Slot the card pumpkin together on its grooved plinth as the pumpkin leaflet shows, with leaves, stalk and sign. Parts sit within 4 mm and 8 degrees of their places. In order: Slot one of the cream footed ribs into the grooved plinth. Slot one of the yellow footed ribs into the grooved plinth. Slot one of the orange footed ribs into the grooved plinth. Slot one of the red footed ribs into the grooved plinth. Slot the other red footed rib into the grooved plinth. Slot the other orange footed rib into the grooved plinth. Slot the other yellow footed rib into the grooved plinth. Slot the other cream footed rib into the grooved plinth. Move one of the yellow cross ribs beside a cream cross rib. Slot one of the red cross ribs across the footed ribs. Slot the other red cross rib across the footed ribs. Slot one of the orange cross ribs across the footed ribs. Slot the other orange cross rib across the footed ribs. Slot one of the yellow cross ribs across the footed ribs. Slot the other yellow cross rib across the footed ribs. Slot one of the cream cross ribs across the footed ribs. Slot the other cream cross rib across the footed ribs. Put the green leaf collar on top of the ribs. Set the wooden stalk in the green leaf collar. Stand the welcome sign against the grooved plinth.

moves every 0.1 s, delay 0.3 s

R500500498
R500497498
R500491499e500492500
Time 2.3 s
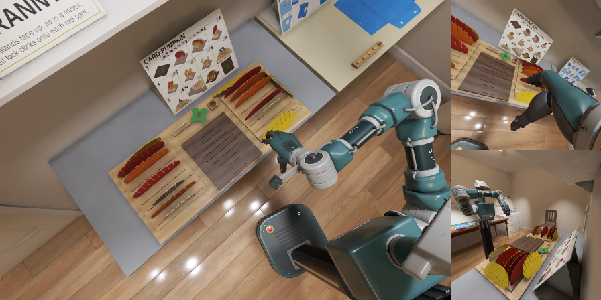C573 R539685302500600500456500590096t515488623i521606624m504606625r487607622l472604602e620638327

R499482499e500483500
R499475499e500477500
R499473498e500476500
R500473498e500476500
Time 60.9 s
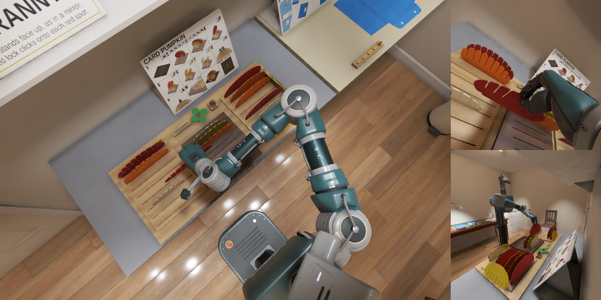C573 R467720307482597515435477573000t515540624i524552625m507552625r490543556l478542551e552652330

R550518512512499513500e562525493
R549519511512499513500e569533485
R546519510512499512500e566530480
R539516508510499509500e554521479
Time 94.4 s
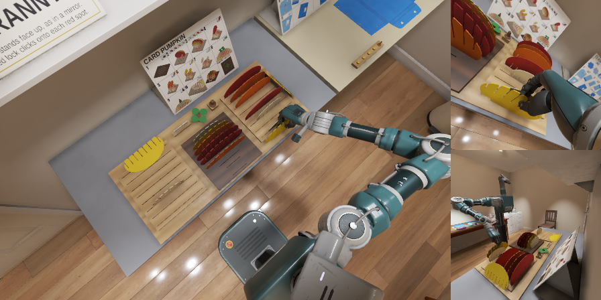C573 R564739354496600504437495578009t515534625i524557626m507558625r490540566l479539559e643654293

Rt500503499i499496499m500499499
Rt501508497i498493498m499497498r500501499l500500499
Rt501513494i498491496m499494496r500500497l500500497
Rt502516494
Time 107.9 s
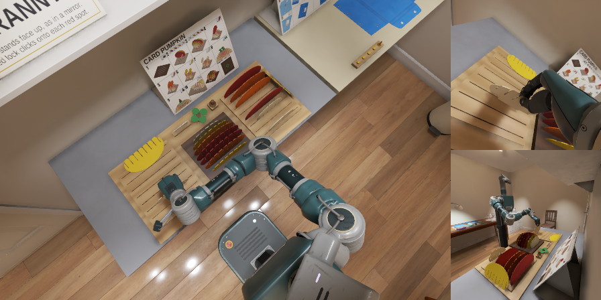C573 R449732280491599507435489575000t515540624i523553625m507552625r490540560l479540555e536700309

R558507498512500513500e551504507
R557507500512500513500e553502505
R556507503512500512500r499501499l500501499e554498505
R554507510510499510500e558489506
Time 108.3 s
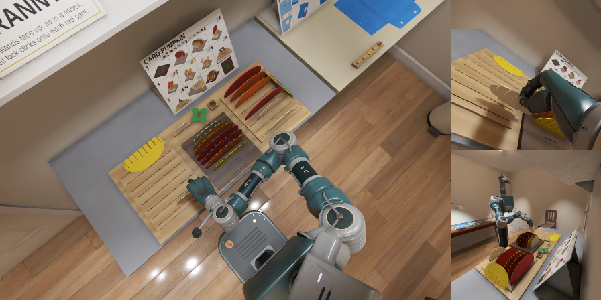C573 R472733281473593524439464571000t515540624i523553625m507552625r491540558l479540553e556703314

R552507518508499508500e561480506
R549506525507500507500r500502499e562471506
R546505528506500505500e560466502
R542505529504500504500e555464499
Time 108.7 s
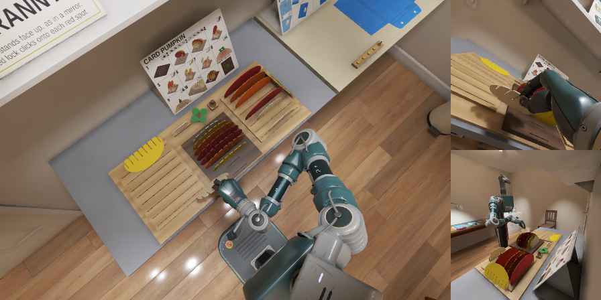C573 R495735284457582538447444563000t515540624i523553625m507552625r490541556l478541551e578702316

R537504528503500503500e548465497
R527504522502500502500e534473496
R517504515502500501500e521482496
R508503506
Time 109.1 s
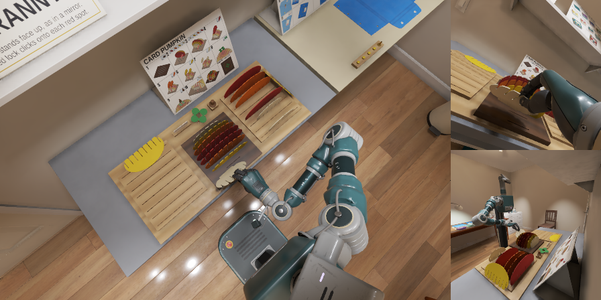C573 R514737296451575544452434558000t515540624i523553625m507552625r490543556l478541551e602689318

hold
hold
hold
hold
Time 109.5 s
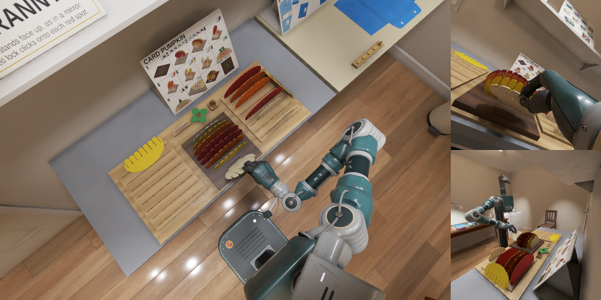C573 R522739303449573546453432556000t515540624i523553625m507552625r490543556l478541551e612682316

R500506499501498499500
R500511499503496497500
R501512499503496497500
R500508500502497498500
R498504502
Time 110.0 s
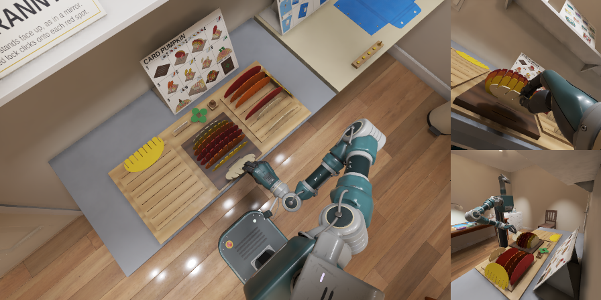C573 R522740303449573545452432555000t515540624i523553625m507552625r490543556l478541551e612682316

R495501504
R493501503501502499500
R492501501502505498500
R491500499502507495500
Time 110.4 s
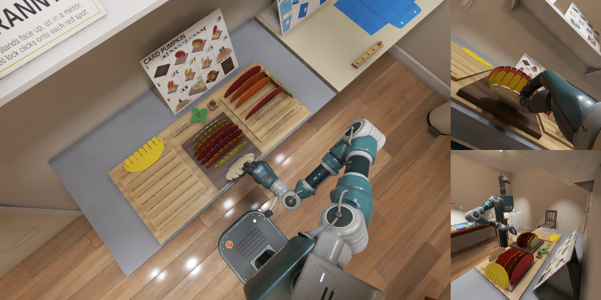C573 R522743304449573545448432552000t515540624i523553625m507552625r490543556l478541551e612682316

R491500500500508492500
R491499503496505491500
R492498507493502491500e496489507
R493497509491500491500
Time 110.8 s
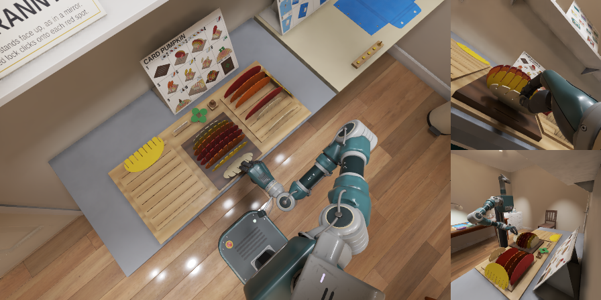C573 R519743305456574550449433554000t515540624i523553625m507552625r490543556l478541551e608685317

R493497510490500491500t501513495i499494498m498493497
R491498512488500489500
R490500514486500488500
R489501514488500490500
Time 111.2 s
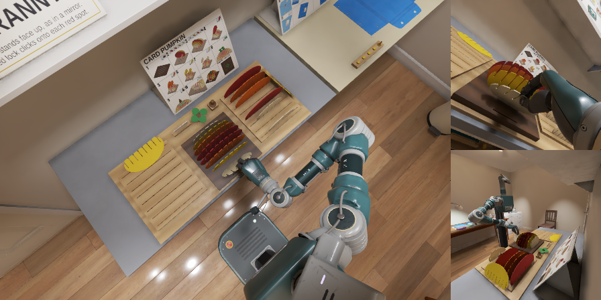C573 R516742307467584543443446561000t515540624i523553625m507552625r490543556l478541551e605683319

R490499511492500493500
R491500508496500497500
R493502506
R496502504
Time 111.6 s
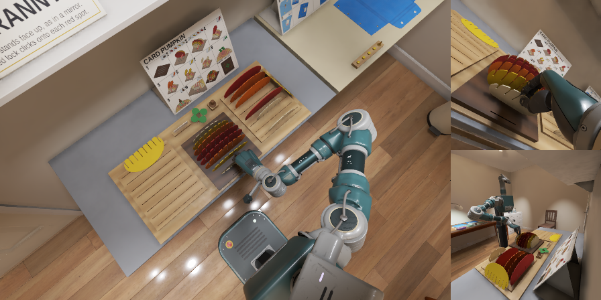C573 R512742312480594528436466569000t516541624i524553626m505553626r490543556l478541551e605676322

hold
hold
hold
Rt500511496
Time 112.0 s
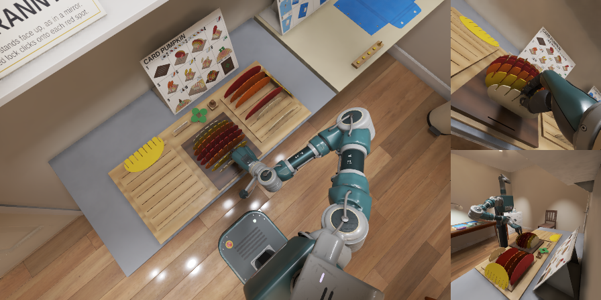C573 R510742314482595526436468570000t515541624i524553626m505553626r490543556l478541551e603675323

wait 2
Rt500506498i499496499m500496498
Rt501500500i500499500m500499500
Rt500499500i500501500m500501500
Rt500498500i500502500m500501500
Rt500498500m500502500
Rt500497500i500503500m500503500
R500499498500500500500t500493500i500506499m500507499r500499504l500500502
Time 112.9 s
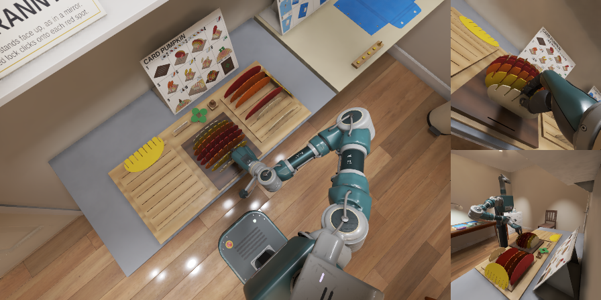C573 R510742314482595526436468570000t516540624i524554626m506554627r490543556l478541551e603675323

Rt500495500l500499503
Rt500496500m501504499r500498507l501498506
hold
R499496499r500500503l500500503
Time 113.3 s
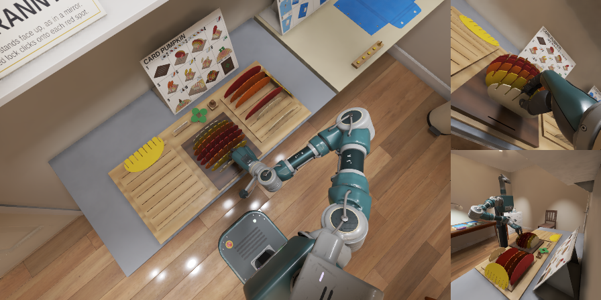C573 R510743314482595526436468570006t515536624i524558626m506558626r490543556l478541551e603675323

R499489499r500500502l500500502e502493501
R500480500r500500502l500500502e505486502
R500473501m500502500r500499503
R503470507498500497500m500501500
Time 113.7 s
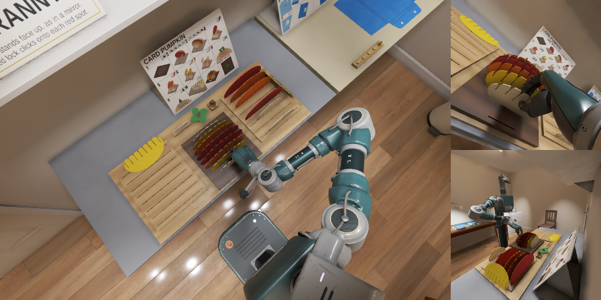C573 R510742314482595526436468570013t515533624i524562625m506560625r490541563l479540557e603675323

R507471517495500494500
R510474524492500493500m500499500
R511478526492500493500l500499501
R508484519494500495500
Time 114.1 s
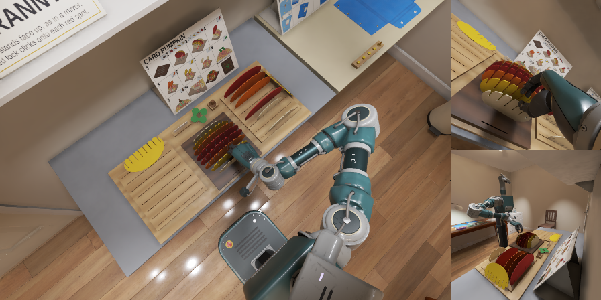C573 R511733316483595525435470570014t515533624i524562625m506562625r490540566l479540559e606669324

R503492509
hold
hold
R500500498
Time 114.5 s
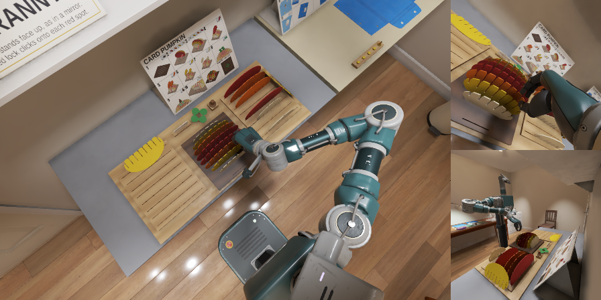C573 R515724325492598515433483572014t515533624i524562625m506561625r490540566l479539560e614660321

hold
hold
R501500498
hold
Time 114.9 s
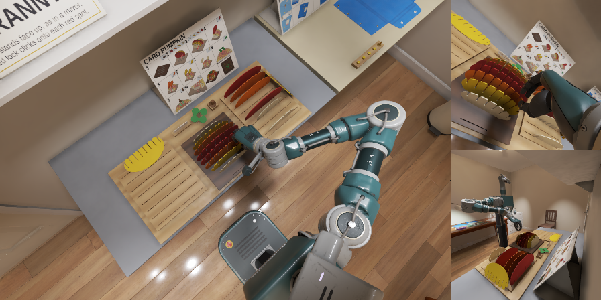C573 R515723326492599515433484572014t515533624i524562625m506561625r490540566l478539560e615660320

hold
hold
B500498500
B500491500
